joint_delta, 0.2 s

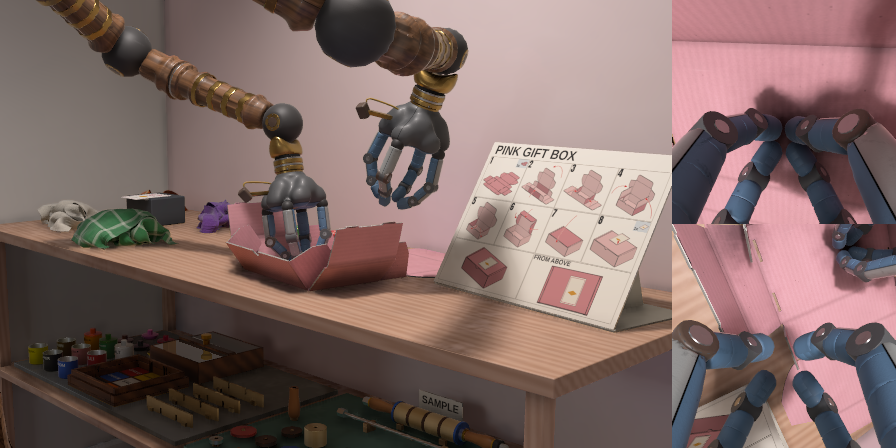R joints 44 60 -86 83 80 -85 10, 698 -163 170, -15 33 -93, 89 45 2, 31, tips 0 -25 177, 25 0 176, 0 25 176, -24 0 176. L joints 35 61 -110 90 66 -59 18, 619 27 23, 1 -25 -97, -72 67 -18, 12, tips 0 15 178, 16 0 179, 0 -16 179, -17 0 178. Torso joints 495. Base. Camera -323 -1514 373, 55 82 -15, 83 -55 0

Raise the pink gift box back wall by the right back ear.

R433528493443475495450496t500503499i495500498m500494498r505500498 L499488495481500514485517t500516507i501500500m500499500r464494511 T499 B500500500
